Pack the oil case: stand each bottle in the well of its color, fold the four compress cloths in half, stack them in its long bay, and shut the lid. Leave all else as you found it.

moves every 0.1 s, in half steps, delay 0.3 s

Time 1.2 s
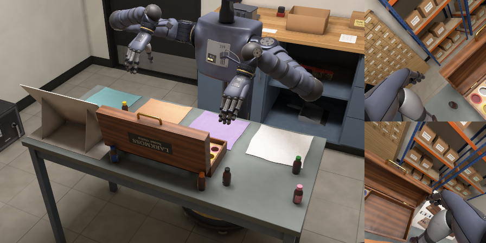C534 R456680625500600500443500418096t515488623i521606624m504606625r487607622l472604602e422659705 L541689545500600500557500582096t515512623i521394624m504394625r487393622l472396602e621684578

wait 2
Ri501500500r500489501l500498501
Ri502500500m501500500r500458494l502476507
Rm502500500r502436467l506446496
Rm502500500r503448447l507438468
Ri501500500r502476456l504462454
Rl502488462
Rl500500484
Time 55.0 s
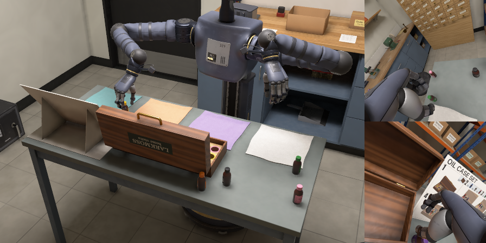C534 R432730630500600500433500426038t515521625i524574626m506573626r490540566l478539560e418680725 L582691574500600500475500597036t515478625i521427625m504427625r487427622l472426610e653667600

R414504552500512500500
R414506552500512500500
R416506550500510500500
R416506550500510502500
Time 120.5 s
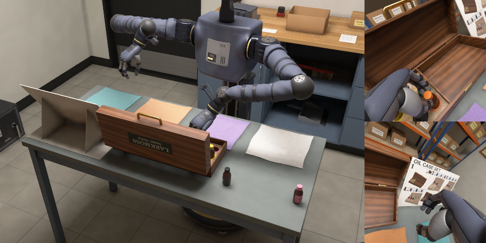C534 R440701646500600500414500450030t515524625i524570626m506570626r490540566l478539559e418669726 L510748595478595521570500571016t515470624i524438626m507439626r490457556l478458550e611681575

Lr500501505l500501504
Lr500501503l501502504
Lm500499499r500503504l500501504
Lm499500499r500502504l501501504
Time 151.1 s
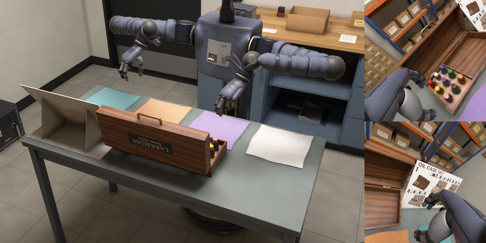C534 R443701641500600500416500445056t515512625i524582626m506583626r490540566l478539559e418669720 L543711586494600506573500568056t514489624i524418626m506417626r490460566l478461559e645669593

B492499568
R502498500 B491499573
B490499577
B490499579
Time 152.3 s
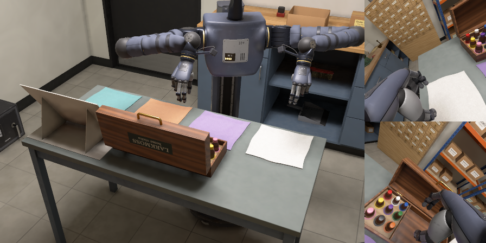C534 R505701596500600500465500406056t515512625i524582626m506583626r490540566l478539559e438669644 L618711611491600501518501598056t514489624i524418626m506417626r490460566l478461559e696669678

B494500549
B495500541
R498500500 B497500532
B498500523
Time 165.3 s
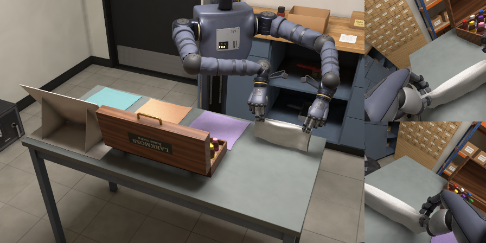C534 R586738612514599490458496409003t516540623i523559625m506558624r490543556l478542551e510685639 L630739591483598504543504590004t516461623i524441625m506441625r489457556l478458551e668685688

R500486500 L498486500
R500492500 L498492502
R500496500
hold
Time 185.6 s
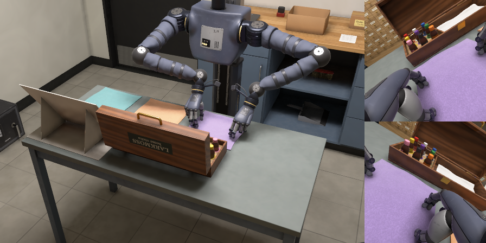C534 R516767647514598489453497412049t515516624i524578625m507581625r490540565l479540559e446701697 L559767624483598505548504588050t515485624i524421625m506419625r490460565l479461559e651684651

Rt499498501l500500498 Lt500501501i500502500r500500498l500500498
Rt499495501i500501500m500498500l501500500 Lt499505501i501499500m500501500r501500500l501500500
Rt499490502i500504501m500501501r500500502l500500502 Lt499510502i501496501m500498501r500500502l500500502
Rt499488502i500506501m500503501l500500503 Lt499513502i501495501m500497501r500500504l500501503
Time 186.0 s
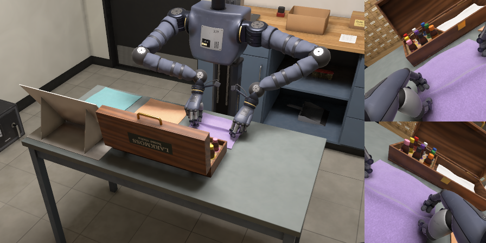C534 R516767647514598489453497412022t516534622i523569624m506572624r490540561l479540556e446701697 L559767624483598505548504588021t516466622i523431624m507428624r490460561l479460555e651684651

Rt499488502l500500503 Lt499512502m500497502r500500504l500500502
Rt499490501m500504501r500500502l500500502 Lt499511501m500496501r500500502l500500502
Rt499490501r500500502 Lt499510501i500499500m500496501r500500502l500500502
Rm499504501r500500502l500499501 Lt499510501m499496501
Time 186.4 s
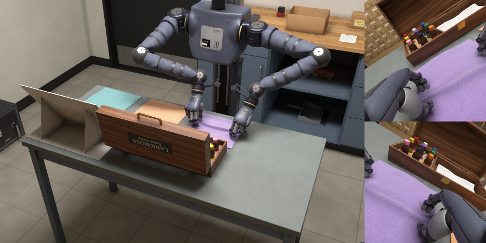C534 R516767647514598489453497412030t515527623i523572625m507572624r490540562l479540557e446701697 L559767624483598505548504588029t516472623i523428625m507428624r490460563l479461557e651684651

Rt500497500i500498500m500500501r500500502 Lt500503501m500498501
Rt500504500 Lt500495500i500503500m500501500
Rt501511498i500496499m500497499r500501498l500500498 Lt501488498i499506499m500504499r500500497l500499498
Rt501516497i500494499m500494499r500500497l501500497 Lt501483496i499508498m500507498l501500497
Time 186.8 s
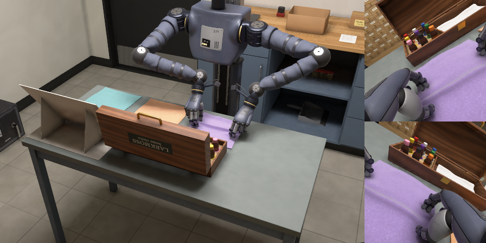C534 R516767647514598489453497412038t515521624i523574625m506573624r491540565l479539559e446701697 L559767624483598505548504588039t515480624i524426625m506426625r490460566l479461559e651684651

Rt501517496i500493499m500492498 Lt501482496i499507499m500509498r500500497l501499497
Rt501514496i499493499m499491498r500500497l501501497 Lt501487496i500506499m500508498r500500497l501499498
Rt500508498m499492498 Lt500493498i500505499m500506499r500500497l500500498
Rt500505499i500496500m499493499r499500497l500500498 Li500505499m499506499r500500497l500500498
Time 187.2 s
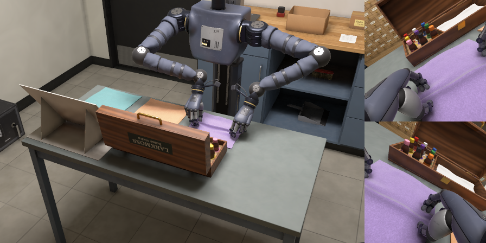C534 R516767647514598489453497412023t516532622i523569624m507571624r491540563l479539557e446701697 L559767624483598505548504588021t516467622i523432624m506430624r490460564l479461557e651684651

Ri500497500m500494499r499500497l500500498 Lr500500497l500500498
Rt500504499i500496499m500494499l500500498 Lt500496500i500504500m500505500l500499498
Rt500507498i500494499m500493499r500501497l500501498 Lt501494499i499505499m500505499r500499497l500499498
Rl500501498 Lt501492498i499506499m500506499l500499498
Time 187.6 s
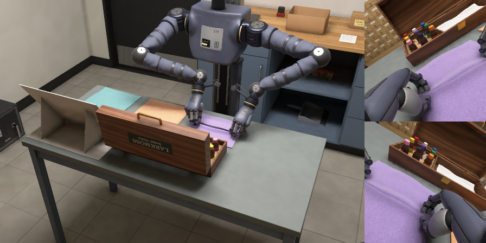C534 R516767647514598489453497412009t516541620i523564624m506565623r490540560l479540554e446701697 L559767624483598505548504588008t516460620i523437624m506436623r491460560l479460554e651684651

Rt501508497m500493498 Lt501492497i499507498m500507498
Rt501509497i499494498m500492497r500501499l500501499 Lt501492497r499499499l500499499
Lt501491497
Rm499493498r500502499 Li499507499m499506498r499499499
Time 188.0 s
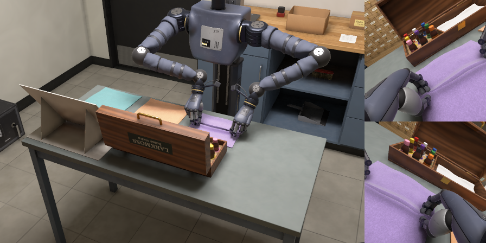C534 R516767647514598489453497412006t516542621i523561624m506563624r490541557l478541552e446701697 L559767624483598505548504588005t516459621i523439624m506438624r491459557l478459552e651684651

Rt501510497 Lr500498499
Lt501490497m499507498
Ri499495499m500493497 Li499507498m500507498
Rt501510496 Lt501489496i499508497m500507497
Ri499494499m500492497 Lm500508497
Lt501488495
Rt501511496
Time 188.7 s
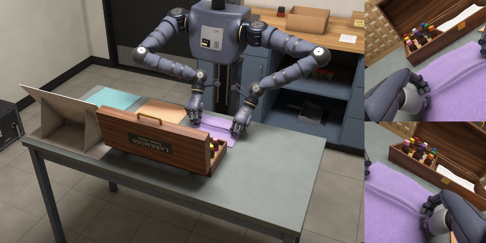C534 R516767647514598489453497412003t516542622i523560624m506561624r490543556l478541551e446701697 L559767624483598505548504588004t516459622i523440625m506439624r490457556l478458551e651684651

hold
Ri499494498
Rm500492497
Rt501512495
R500502502 L500502500
R500500502 L500500500
R498496500 L500496500
R498492500 L500490500
R500486500 L500486500
R500482500m499492497 L500482500
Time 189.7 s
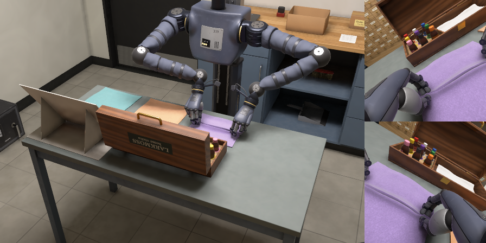C534 R516767647514598489453497412003t516542622i523559624m507560625r490543556l478541551e446701697 L559767624483598505548504588003t516458622i523440624m506440624r490457556l478458551e651684651

R500478500 L500478500
R498476500 L500476500
R498472500i499493498 L500472500
R500468500 L500470500
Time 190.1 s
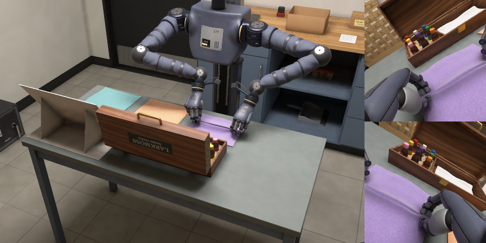C534 R516763647514598489453497412003t516542622i523559624m506560624r490543556l478541551e446699696 L559763624483598505548503588003t516458622i523440624m506441624r490457556l478458551e652683652

R500466500 L500466500
R500464500t501513495 L500462500
R500460500e494486500 L500458500
R500456500 L500456500
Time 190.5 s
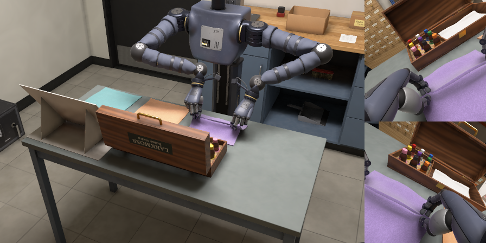C534 R516757647514598489453497412003t516542622i523559624m506559625r490543556l478541551e445696696 L559757624483598505548504588003t516458622i523440624m506441624r490457556l478458551e654682654

R498452500 L500454500
R498450500 L500452500
R496450502 L496448502
R490448503m500492497 L490448501
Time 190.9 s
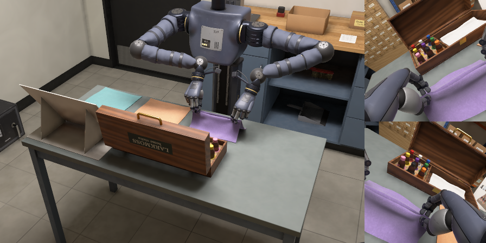C534 R516748647514598489453497412003t516542622i523559624m506560625r490543556l478541551e444692695 L559748624483598505548504588003t516458622i523440624m506441624r490457556l478458551e656681657

R478454504 L478454504
R466464506 L465462508
R453476507500498500500i499493498 L455476509500498500500
R447486508m499492496 L449486508
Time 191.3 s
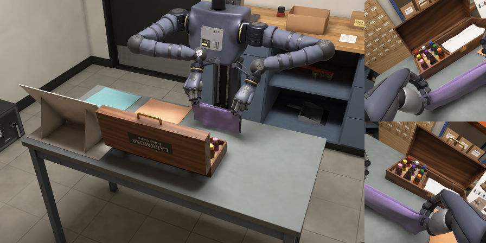C534 R515737648514598489453497412003t516542622i523559624m506559625r490543556l478541551e442686696 L557737624483598505548504588003t516458622i523440624m506441624r490457556l478458551e657679659

R445492508 L447494510
R445496508500498500500 L447496510500498500500
R447498508 L447498510
R445498508e478496525 L447498510500498500500e437470451
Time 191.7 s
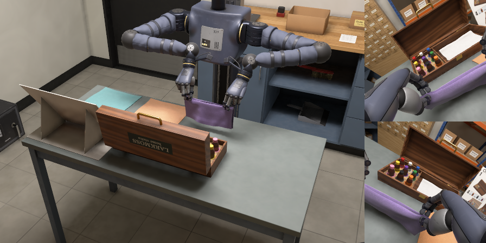C534 R505733649514598489454497411003t516541622i523559624m506559625r490543556l478541551e434682702 L548732626483598505547504588003t516458622i523440624m506441624r490457556l478458551e650678650

R445496508 L447496510
R445496510500498498500 L449494510
R445496510 L449496512500498500500
R445498508500498500500 L447498512
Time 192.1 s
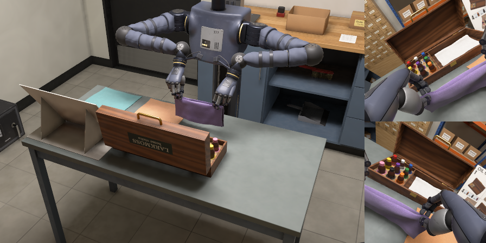C534 R493732651513599489454497411003t516541622i523559625m506559625r490543556l478541551e426680712 L536732629483598505546504589003t516458622i523440624m506441624r490457556l478458551e638676639

R445498508 L447498510500498500500
R447496508500498500500 L447498510
R447496508500498500500 L449496510500498500500
R445496508500498500500t501514495i500493498 L449496510
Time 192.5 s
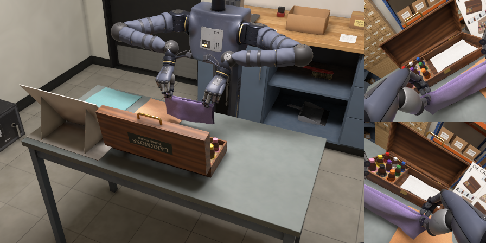C534 R481731653514598490456497410003t516541622i523559625m506559625r490543556l478541551e418680723 L525731631483598505545503589003t516458622i523440624m506441624r490457556l478458551e624673632

R445498506 L447498506e435492485
R446500500500498500500 L448500502500498500500i499508498
R447504490t501514494i499492497m500491496 L450502492
R453506485t501515494 L455506487
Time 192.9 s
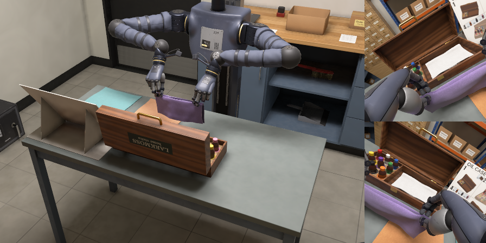C534 R470731654515598490457497410002t516542623i523558625m506559625r490543556l478541551e413679735 L513731633483598505544503590003t516458622i523440624m506441624r490457556l478458551e611673627

R471504488 L473504488i499508497m499507497
hold
L502498500
R502498500
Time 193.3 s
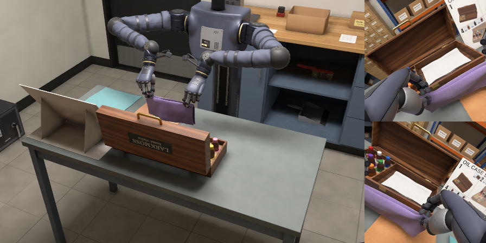C534 R459731652515598490458497410002t516542623i524558625m506559625r490543556l478541551e411679742 L503731631483598505543503590003t516459622i523441625m506441624r490457556l478458551e599672625

hold
hold
hold
R500500500
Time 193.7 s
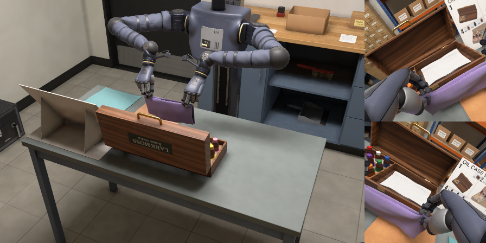C534 R459731652515598490458497410002t516542623i524558625m506559625r490543556l478541551e411679743 L503731631483598505543503590003t516459622i523441625m506441624r490457556l478458551e598673625

hold
hold
hold
R489504483 L489506483
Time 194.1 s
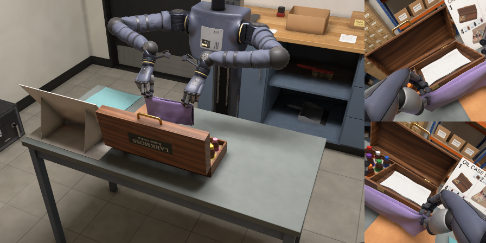C534 R459732652515598490457497410002t516542623i524558625m506559625r490543556l478541551e411679742 L503731631483598505543503590003t516459622i523441625m506441624r490457556l478458551e598673625

R478510466 L480510467
R477514460 L479514460
R481512463 L481512461e490500499
R484510465 L484510465
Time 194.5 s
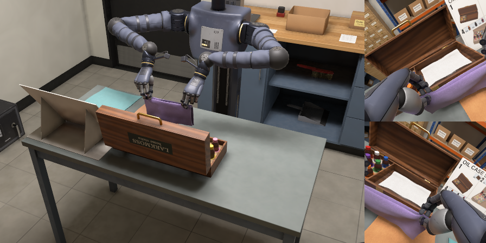C534 R457732649515598490457497410002t516542623i524558625m506559625r490543556l478541551e411679742 L501732629483598505543503590003t516459622i523441625m506441624r490457556l478458551e597673624

R486510469500500500500 L486510469
R486512471 L486512471500500500500
R486512471 L486512469
R484512471502500500500 L486512469502500500500
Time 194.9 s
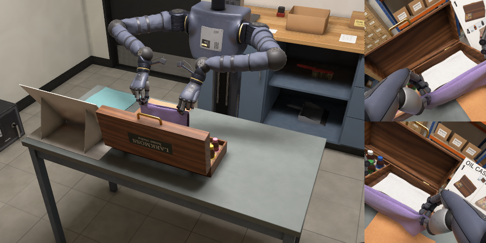C534 R453735641515598490458498409002t516542623i524558625m506559625r490543556l478541551e413681737 L497735621483598505543503590003t516459622i523441625m506441624r490457556l478458551e595674624

R486510471 L488510471
R486510471 L488510473
R486510473500500500500 L488510473500500498500
R486512473 L486512471m500507497
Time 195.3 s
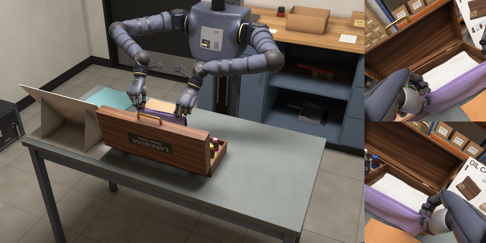C534 R450738635515598492458499409002t516542623i524558625m506559625r490543556l478541551e414682733 L494737614483598506543502590003t516459622i523441625m506441624r490457556l478458551e593676624

R486514473500500498500 L486514471e486504499
R488516473 L488516473502498500500e486504499
R488516473502500500500 L490516475e486506499
R488518475 L490518475e486510501
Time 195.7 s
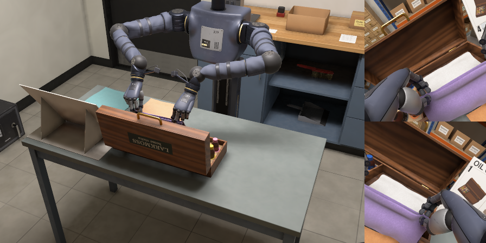C534 R447740629516598492458499409002t516542623i524558625m506559625r490543556l478541551e416683729 L491740608484599507543501590003t516459622i523441625m506441624r490457556l478458551e590677624

R488516475 L490518475500500500500e484510501
R490520477 L490520477
R489524479 L490522477
R489524481 L490524477
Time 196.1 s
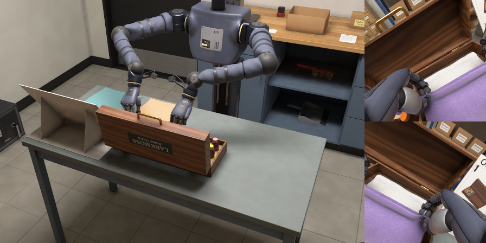C534 R445744623516598493458501409002t516542623i524558625m506559625r490543556l478541551e418685724 L489744603484598507543500590003t516459622i523441625m506441624r490457556l478458551e587679624

R487522479 L491524479
R489524479 L491524479
R489524479 L492522477
R489522479 L489520479
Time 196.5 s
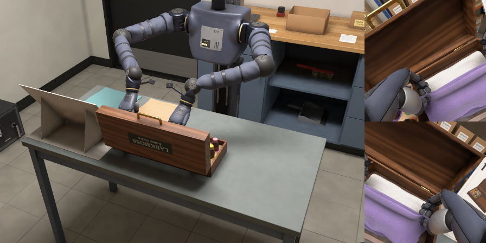C534 R442749618516598493458501409002t516542623i524558625m506559625r490543556l478541551e420687721 L486749598484598508543500590003t516459622i523441625m506441624r490457556l478458551e584682624

R489520479 L489520479
R491518481 L491518479
R491514483 L493514483
R491510483 L493512485
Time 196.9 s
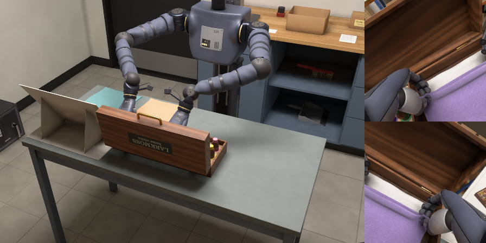C534 R440754614516598493458501409002t516542623i524558625m506559625r490543556l478541551e423690717 L484754593484598508543500590003t516459622i523441625m506441624r490457556l478458551e580685625

R493510485 L495510486
R495508490 L495508488
R497506492 L497506490
R496504494 L498504494
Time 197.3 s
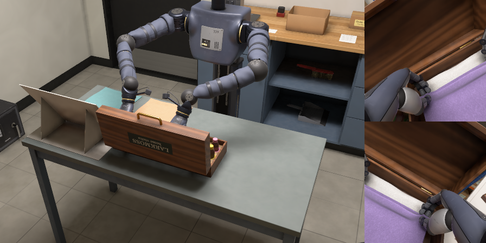C534 R438757610516598493458501409002t516542623i524558625m506559625r490543556l478541551e426692713 L482757589484598508543500590003t516459622i523441625m506441624r490457556l478458551e577687625

R498504496 L498502496
hold
hold
hold
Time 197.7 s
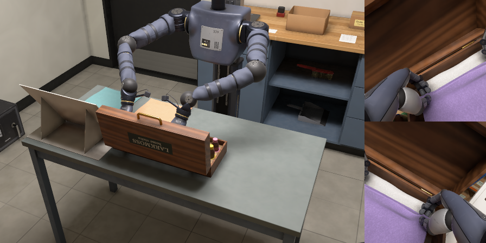C534 R438758608516598493458501409002t516542623i524558625m506559625r490543556l478541551e427693712 L482758587484598508543500590003t516459622i523441625m506441624r490457556l478458551e576689626

L502500500
hold
R500500502
hold
L500500500
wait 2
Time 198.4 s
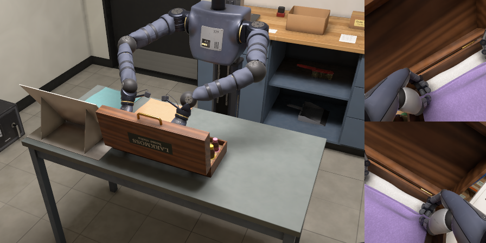C534 R438759608516598493458501409002t516542623i524558625m506559625r490543556l478541551e427693711 L482758587484598508543500590003t516459622i523441625m506441624r490457556l478458551e576689626

Rt501512495i498494498m500492497r499500500 Lt501490497i499507498m500506498r500500501
Rt500501499i499501500m500499499r500499502l500499501 Lt500501500i500500499m500499500r500502503l501501503
Rt499487501i500508501m500507500r500498505l501498506 Lt499512502i501493501m500492501r500501505l501503505
Rt499483501i500511500m500510500r500498509l500498505 Lt499516502i501490501m500490501r500502505l500502504
Rt498482501i500511500m500511500 Lt499517502i501491501m500491501r500501504
Rt499491500i500505500m500505500l500500502 Lt500509501m500496500r500500502l500500502
Rt500497500r500500502 Lt500503500r500500502
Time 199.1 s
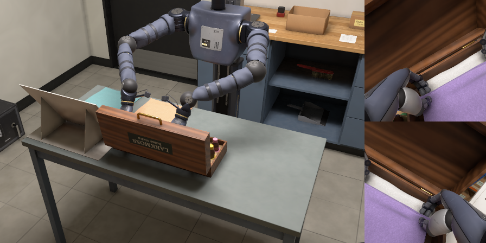C534 R438759608516598493458501409012t516536623i524562625m506562625r490541559l479540554e427693712 L482758587484598508543500590013t515465623i523437625m506437625r490458560l479460555e576689626

Rl501500502 Lt500499500r500500502
Lr500500502l500500502
Rl500500502 Lr500500502
Rt500501500l500500501
Ll501500501
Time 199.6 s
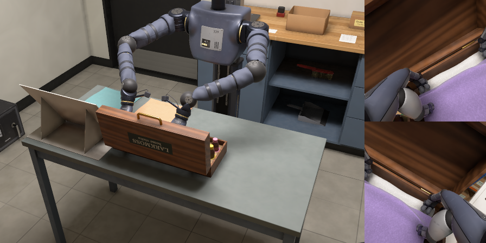C534 R438759608516598493458501409031t515524624i524570625m506570625r490540566l479539558e427693712 L482758587484598508543500590030t515476625i524430625m506431625r490459564l478461558e576689626

hold
R500496500 L500498500
R500492502498502500500t500504500i500498500m500498500r500500499 L500494500
R500486502t500508498i500496499m500496499r500500497l501500497 L500488500e498486498
R500480502t500509498i500495499m500496499 L502480502
R502470500t500496501i500501501m500501501r500500501l500500501 L500470502
R500462500i500503501m500503501l500500502 L502464500
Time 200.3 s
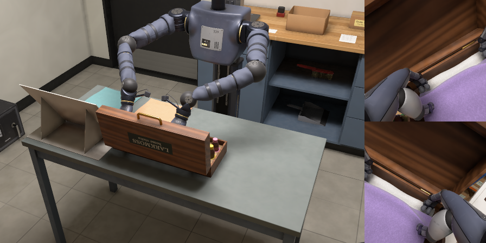C534 R438758608516598493457500410029t515525624i524569625m506569625r490540566l478539559e427692712 L481758587484598508543500590030t515476625i524430625m506431625r490459566l479461559e576689626

R500456500 L502458502
R502450502l500500501 L500448504
R503446512 L501446512
R504448530 L504448530
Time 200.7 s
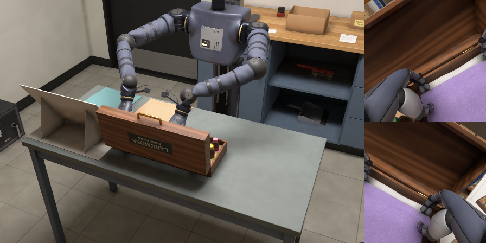C534 R437752608516598492457500410026t515527624i524568626m506568625r490540565l479539559e426690713 L482752587484598508543500590030t515476625i524430625m506431625r490459566l479461559e577685625

R504458550t500492500i500508500m500508500 L506460551t500508500i500492500m500492500
R507476571t500487500i500513500m500513500 L507476569498500500500t500513500i500487500m500487500e514472499
R508490579498498500500e463486570 L508488579
R508494583 L508492581e512490499
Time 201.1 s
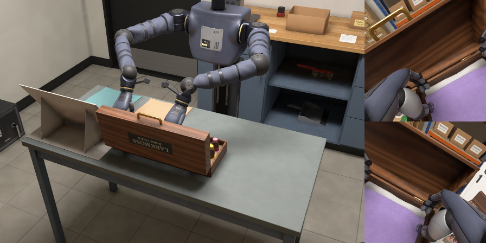C534 R438741611516598492457500410030t515524625i524569625m506569625r490540566l478539559e423684716 L482741591484598508543500590030t515476625i524430625m506431625r490459566l479461559e579680625

R508490581500500500500 L506492581500500500500e508500499
R508496581 L508496583500500500500e502496500
R508494579500500500500 L508492581
R508496581 L508496581498500500500
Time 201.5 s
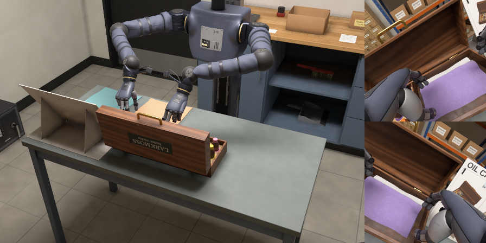C534 R440737627516598490458498409055t515512625i524581625m506582625r490540566l478539560e415681730 L484737606484598506543502591055t515488625i524418625m506418625r490459566l479461559e582675624

R508498581498500500500 L506498581
R508506581 L508508583
R508516579500498500500 L508514579e476504502
R507524573 L507522573e474508502
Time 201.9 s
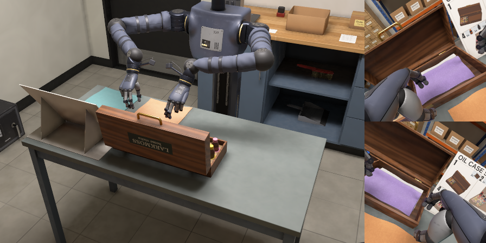C534 R441736645515598490457497410056t515511625i524582625m506582625r490540566l478539560e411681745 L485736624483598505542503591056t515488625i524418625m506418625r490459566l479461559e582674624

R507532565 L507532567500500500500e470518504
R506540557 L506542559
R505544548 L504544550
R505546540 L505546542
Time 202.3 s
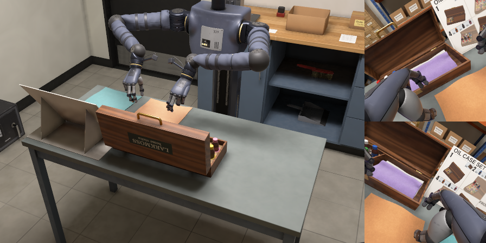C534 R443739662515598489458496410056t515511625i524582625m506582625r490540566l478539560e409682761 L487739641483598504542503591056t515488625i524418625m506418625r490459566l479461559e577676625

R504544534500498500500 L505544536e477526506
R504542532 L504542532
R504540526 L502540526
R503540518 L503540518
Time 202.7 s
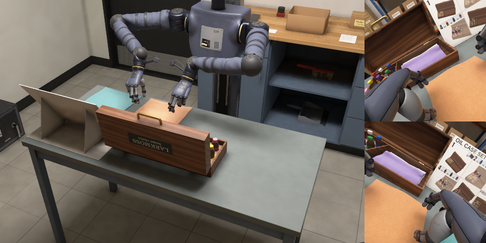C534 R444748672515598489458496409056t515511625i524582625m506582625r490540566l478539560e410684770 L488748652483598504542503591056t515488625i524418625m506418625r490459566l479461559e571683626

R501538510 L503538510500498500500
R500534504 L502534506
R500530502 L500530504e494514504
R502528502 L500526500
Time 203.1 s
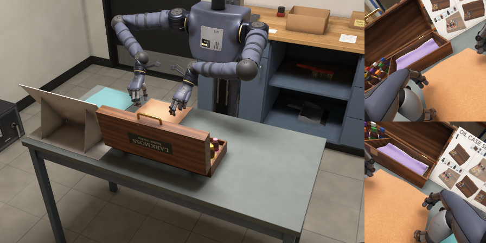C534 R445757678515598489458496409056t515511625i524582625m506582625r490540566l478539560e410687774 L489757658483598504542503591056t515488625i524418625m506418625r490459566l479461559e567689628

R500522502 L500522500
R500516500 L502518500
R500512498 L500512500
R500510498 L500510500
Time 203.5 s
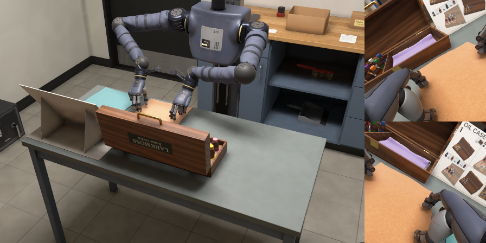C534 R445764679515598489458497409056t515511625i524582625m506582625r490540566l478539560e411690773 L489764659483598504541503591056t515488625i524418625m506418625r490459566l479461559e566693629

hold
hold
R500502500 L500504500
Rt500503500i500497500m500497500 Lt500497500i500503500m500503500
